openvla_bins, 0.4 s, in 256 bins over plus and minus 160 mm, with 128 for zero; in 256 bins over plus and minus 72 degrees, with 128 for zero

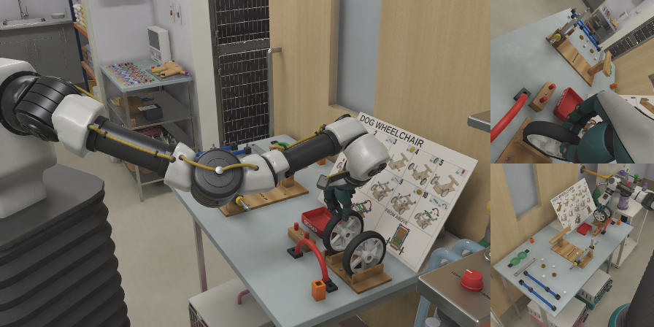R 231 120 1130, 20 85 48, -44 -36 82, 15, tips 15 31 124, 24 60 126, 6 61 125, -10 40 61, -21 40 55. Base. Camera 734, -5 -91 -42

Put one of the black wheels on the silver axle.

126 111 121 128 128 128 1 128 128 128 128 128 128 128 128 128 128 129 125 128 129 126 128 128 128
